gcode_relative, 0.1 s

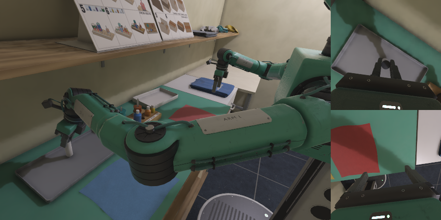R 446 -367 163, 0 0 -100, 0 -100 0, 110. L 793 440 78, 34 15 -93, 37 -93 -1, 23. Base. Camera 237 743 546, 39 -79 -48, -86 -49 10

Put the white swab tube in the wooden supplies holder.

T2 G91 G1 X0.1 Y0.0 Z5.7 A-0.2 B0.0 C0.0 S19.6
